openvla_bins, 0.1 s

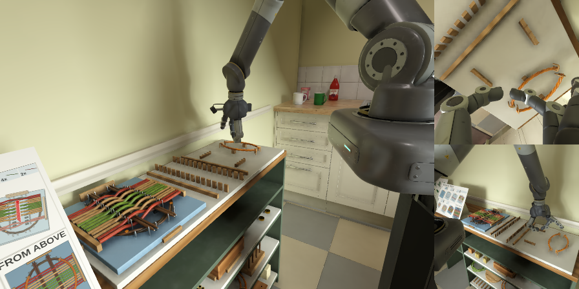R 75 -22 983, 2 90 43, -16 -42 89, 11, tips 0 -18 158, 30 124 157, 0 16 160, -30 124 157. Base. Camera 390, -4 -95 -31

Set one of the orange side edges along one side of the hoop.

135 122 144 129 149 134 18 128 128 128 128 128 128 128 128 128 128 128 128 128 128 128
